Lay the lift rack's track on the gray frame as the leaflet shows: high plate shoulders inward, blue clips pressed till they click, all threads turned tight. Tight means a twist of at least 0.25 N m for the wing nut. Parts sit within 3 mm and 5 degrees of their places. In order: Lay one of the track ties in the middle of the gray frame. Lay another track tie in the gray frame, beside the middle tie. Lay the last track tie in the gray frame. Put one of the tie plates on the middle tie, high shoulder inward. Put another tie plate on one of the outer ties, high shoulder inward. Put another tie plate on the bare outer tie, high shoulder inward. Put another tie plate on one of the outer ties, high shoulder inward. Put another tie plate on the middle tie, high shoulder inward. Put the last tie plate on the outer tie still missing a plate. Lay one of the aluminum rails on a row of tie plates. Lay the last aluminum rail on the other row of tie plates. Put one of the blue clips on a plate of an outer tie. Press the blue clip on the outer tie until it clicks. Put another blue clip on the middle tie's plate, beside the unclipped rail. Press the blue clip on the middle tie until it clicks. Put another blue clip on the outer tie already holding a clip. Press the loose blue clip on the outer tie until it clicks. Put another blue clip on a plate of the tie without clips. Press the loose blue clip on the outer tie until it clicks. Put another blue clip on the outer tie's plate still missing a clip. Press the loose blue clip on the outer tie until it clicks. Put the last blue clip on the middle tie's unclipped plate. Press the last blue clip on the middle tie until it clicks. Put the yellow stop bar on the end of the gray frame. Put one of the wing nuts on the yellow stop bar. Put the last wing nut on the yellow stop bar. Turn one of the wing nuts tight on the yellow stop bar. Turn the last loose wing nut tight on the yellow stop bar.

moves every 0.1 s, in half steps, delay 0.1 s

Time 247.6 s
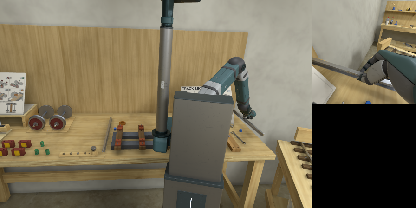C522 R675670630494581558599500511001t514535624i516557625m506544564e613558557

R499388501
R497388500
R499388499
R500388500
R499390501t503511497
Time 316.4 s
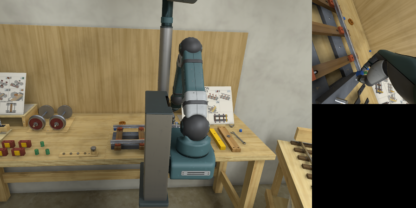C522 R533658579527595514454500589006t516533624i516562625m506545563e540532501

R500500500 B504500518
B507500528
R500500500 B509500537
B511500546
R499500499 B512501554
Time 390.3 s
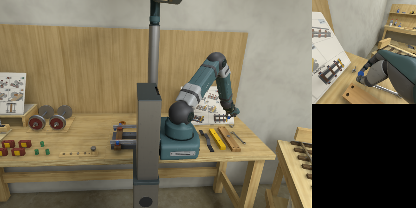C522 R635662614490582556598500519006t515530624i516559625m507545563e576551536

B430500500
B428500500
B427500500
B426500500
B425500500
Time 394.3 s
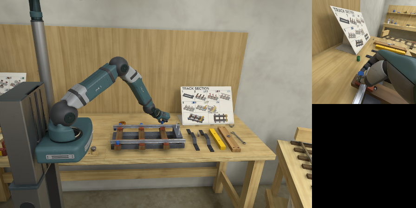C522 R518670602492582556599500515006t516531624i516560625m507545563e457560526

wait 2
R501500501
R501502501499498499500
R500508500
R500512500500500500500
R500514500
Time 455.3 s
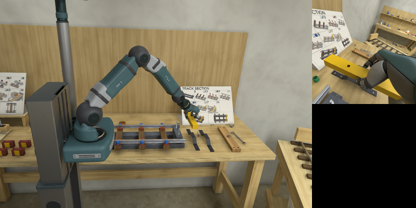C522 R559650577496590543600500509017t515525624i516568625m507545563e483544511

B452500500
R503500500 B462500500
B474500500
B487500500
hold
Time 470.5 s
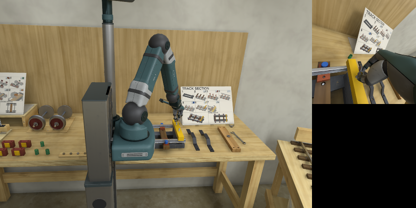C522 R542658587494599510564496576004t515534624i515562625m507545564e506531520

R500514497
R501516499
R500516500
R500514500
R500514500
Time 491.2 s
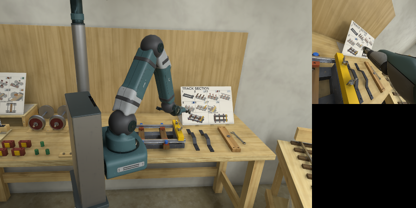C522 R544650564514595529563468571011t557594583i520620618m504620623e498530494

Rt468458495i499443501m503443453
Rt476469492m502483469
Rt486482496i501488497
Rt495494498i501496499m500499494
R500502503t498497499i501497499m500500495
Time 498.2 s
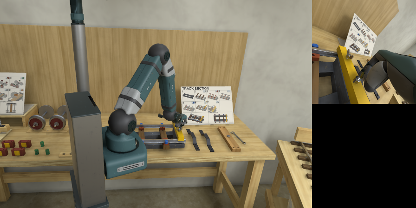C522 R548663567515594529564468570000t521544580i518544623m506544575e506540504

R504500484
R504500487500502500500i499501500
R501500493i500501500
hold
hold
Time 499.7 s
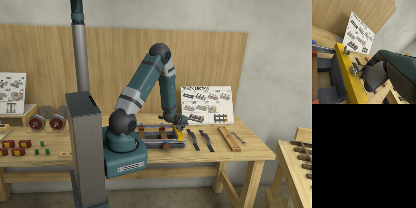C522 R548663561516594529565468568000t521544580i516552626m506544575e506539502

R492500489
Ri502484494
R494500491
R496500493i503482493
R500500497i504481492
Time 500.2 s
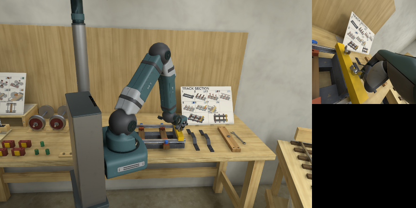C522 R547663561516594529565468568000t521544580i516554626m506544575e506539502

R506496503
R504486504i504480492
R501474501
R497464500i503484493
R494462500i502488494
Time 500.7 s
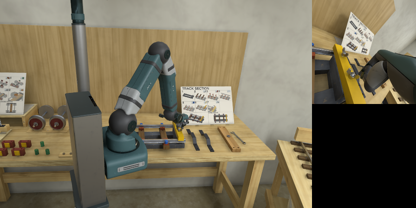C522 R549660562516594529565468568000t521544580i518542623m506544575e505538501

R496472518500496500500i501497498
R493484541500494500500i499504502
R487488561500490500500i499507504
R481486572500488500500i499506503
R480484573500488500500i499504502
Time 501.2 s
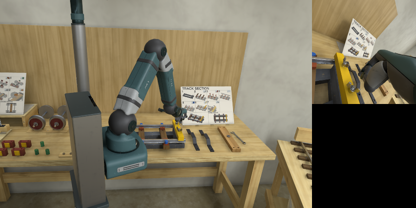C522 R547654571514594530562468572000t521544580i518543623m506544575e501535500

R480486568500490500500i499504501
R481490555501492499500
R486494540501494499500
R490496521500496500500i500502501
R496498507
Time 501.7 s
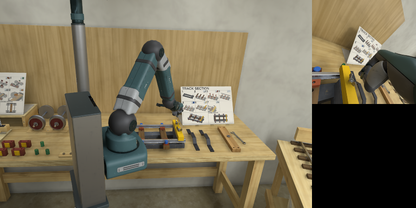C522 R542651586512594531555468577000t521544580i518545624m506544575e499537504

hold
Ri499502500
R503504500
R518516499500504500500
R531528497501506501500i500502501
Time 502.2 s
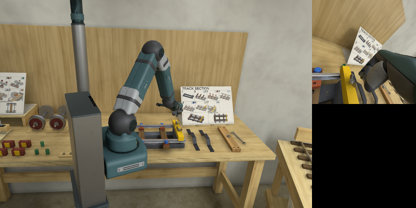C522 R543652586512594531555468577000t521544580i518546624m506544575e499537505

R525534497i500502501
R511534500
R501532499
R499528496
R493518484500500500500
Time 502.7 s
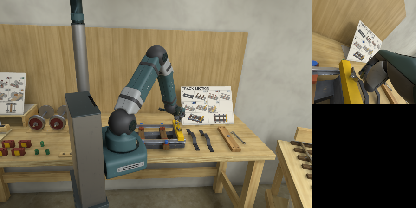C522 R547660586512594531558468575000t521544580i518547624m506544575e503543509

R483506472
R470500473501498499500
R460500486500494500500
R458502508500492500500i500497499
R463500528500490500500
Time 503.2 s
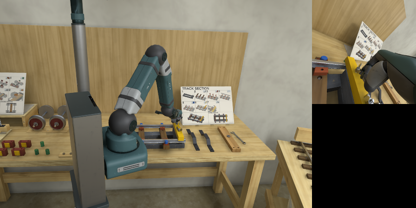C522 R540662581512594531556468576000t521544580i517550625m506544575e502542509

R481500541i500497499
R500500548500496500500
R522500540500500500500
R537500526500504500500
R544500504500506500500
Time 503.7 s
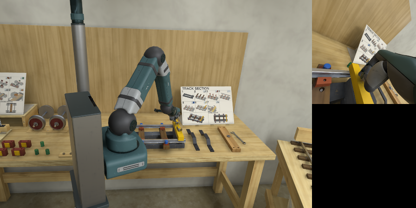C522 R540662591511594532553468578000t521544580i518544623m506544575e501544512

R544500485500508500500i499504502
R531500466500508500500i499505502
R514500455500506500500i499505502
R490500453
R472500460
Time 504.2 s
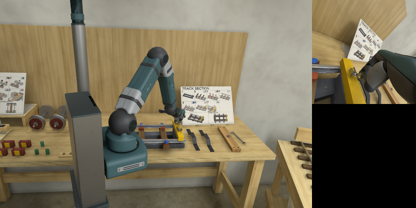C522 R547662585513594531558468575000t521544580i517550625m506544575e504544510

R459500479500496500500
R455500500500492500500i500498499
R460502522500490500500i500497499
R473500538500492500500
R493500547
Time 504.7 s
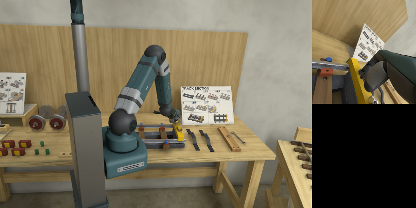C522 R538662584511594532554468578000t521544580i517547624m506544575e501542510

R514500545i500502501
R532500533500502500500i499502501
R542500514500506500500
R544500493500508500500i499505502
R538500473500508500500
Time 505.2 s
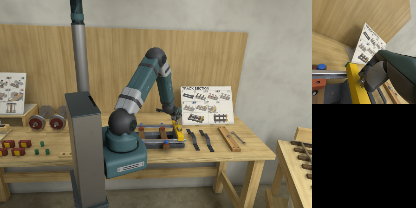C522 R543662591511594531555468577000t521544580i518545623m506544575e502546513

R520500458500508500500i499505502
R502500451
R480500457
R465500470500496500500
R456500493500492500500i500498499
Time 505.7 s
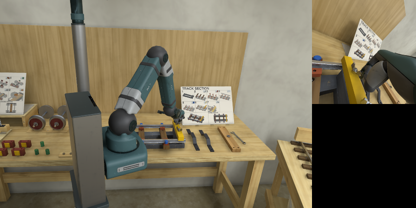C522 R544662582512594531558468575000t521544580i517551626m506544575e504543509

R456502513500490500500i500497499
R467502532500492500500
R483500545500492500500
R505500545500496500500i500501500
R524500538500500500500
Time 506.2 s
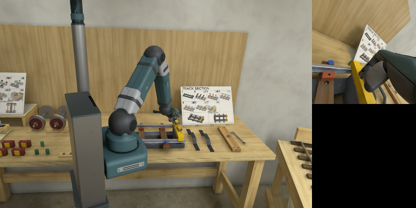C522 R537663588511594531552468579000t521544580i518545624m506544575e500543511

R538500521500504500500i499502501
R545498503500508500500i499506502
R541500479501510501500
R531500463501508499500
R510500453500506500500i499505501
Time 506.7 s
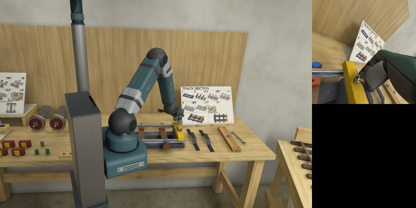C522 R546663589512594531557468576000t521544580i517548624m506544575e504546512

R487500453i499503501
R469500466500498500500i500499500
R459502481500494500500
R456502504500492500500i501493498
R460502525500490500500i501493498
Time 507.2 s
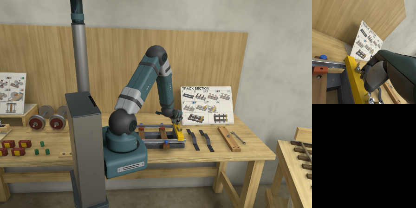C522 R541663581512594531556468576000t521544580i516554626m506544575e503543509

R476500541500492500500i500496499
R494500548500494500500i500497499
R518500544500498500500i500498499
R534500531500502500500i500501500
R544500510500506500500
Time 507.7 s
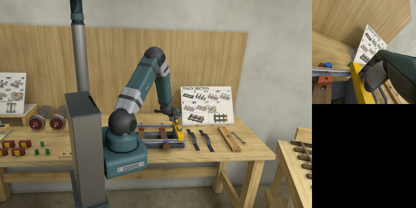C522 R539663591511594531553468579000t521544580i518542622m506544575e501545513

R544500490500508500500i499506503
R533500470500508500500i499506503
R517500458500508500500i499505502
R500500458
R486500466
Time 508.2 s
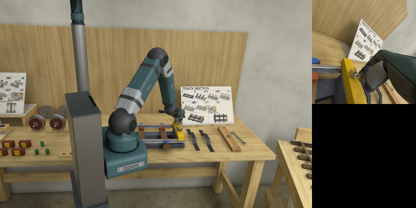C522 R547663586512594531558468575000t521544580i517549625m506544575e504545511

R482500479500500500500
R482500487500498500500i500498499
R484500493
R486500494500498500500
R490500499
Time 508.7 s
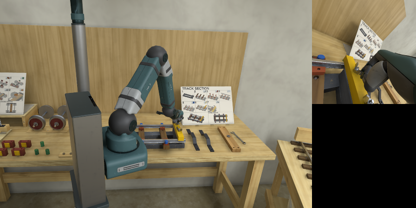C522 R543663582512594531557468575000t521544580i517548624m506544575e503543510

R494500500
hold
hold
R489500503500498500500i499502501
R480500506500496500500
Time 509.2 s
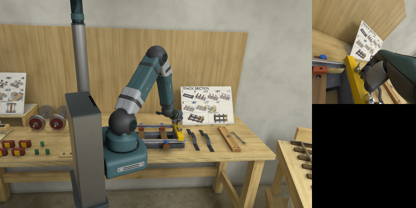C522 R542663581512594531557468576000t521544580i517547624m506544575e503543510

R482498504
Ri500499500
hold
Ri500497499
hold
R491500508500498500500i500496499
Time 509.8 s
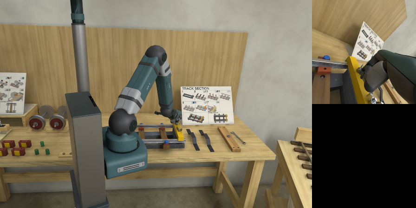C522 R540663581512594531556468576000t521544580i517550625m506544575e502543510

R487500513500496500500
R487498510i501495498
R489498508
hold
hold
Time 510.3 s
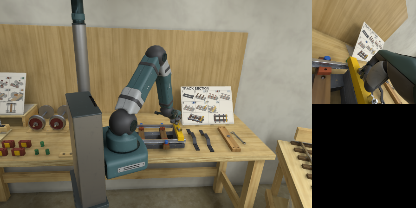C522 R540663582511594531555468577000t521544580i517548625m506544575e502543510

R496498501500500500500
R504494496500502500500
R507486496i500497499
R508476497i500498499
R508468497500500500500
R504462499i500501500
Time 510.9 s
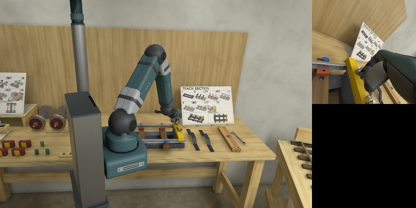C522 R540661582512594531556468576000t521543580i518544623m506544575e501541508

R500464497500500500500
R497468494i500502501
R490468482
R479468467
R469464455i499502501
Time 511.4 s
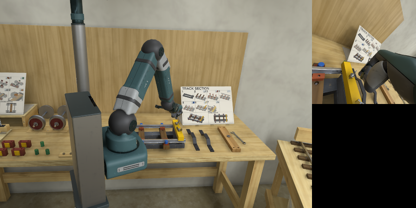C522 R540652580512594531556468576000t521543580i518545624m506544575e498535502

R468464450i499502501
R472470457
R479480467
R489490483
R497496494
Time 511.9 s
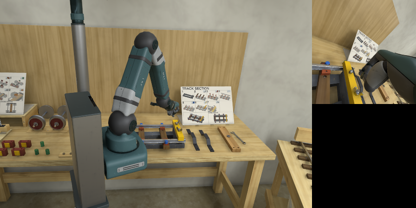C522 R533644569512594531556468576000t521544580i517547624m506544575e491527491

hold
R500500500
Ri500501500
Rt500500507i499509503m500500504
Rt498494527i499526505m499504521
Rt496470542i501544503m498527543
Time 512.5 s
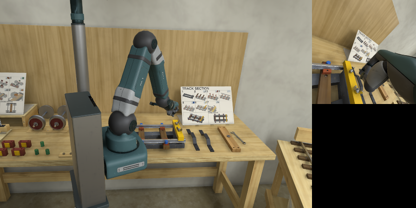C522 R533643568512594531556468576000t521544585i517553626m506543577e491526490

Rt495448534i504542499m498552544
Rt496454516i505532495m499552527
Rt498471501
Rt499488498m500517499
Rm500509499
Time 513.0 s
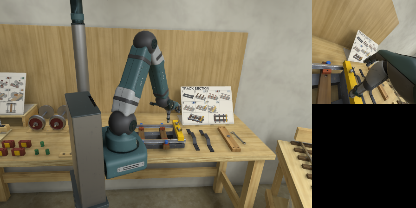C522 R533643568512594531556468576094t515491624i521601626m504599626e491526490

hold
hold
hold
hold
hold
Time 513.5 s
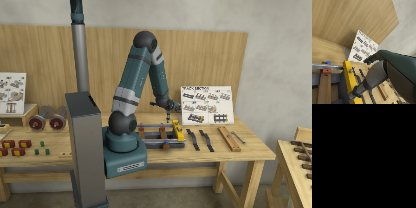C522 R533643568512594531556468576096t515488623i521601626m504606625e491526490

hold
hold
hold
hold
hold
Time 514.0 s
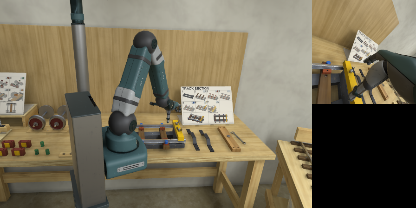C522 R533643568512594531556468576096t515488623i521601626m504606625e491526490

done
